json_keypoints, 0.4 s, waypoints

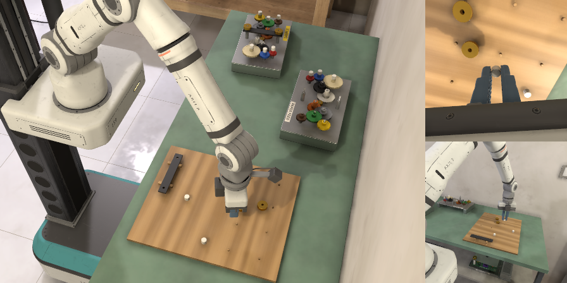R 571 -218 918, 0 1 -100, 34 -94 0, 12. Base. Camera 714 -822 1893, -20 62 -76, 95 31 0
{"arm": {"points": [570.1, -218.9, 1037.7, 565.0, -203.2, 917.8, 576.1, -233.4, 917.7]}, "base": [0.0, 0.0, 0.000]}

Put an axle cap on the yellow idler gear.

{"arm": {"points": [632.2, -85.6, 1069.5, 628.9, -75.4, 949.6, 635.8, -94.2, 949.4]}}
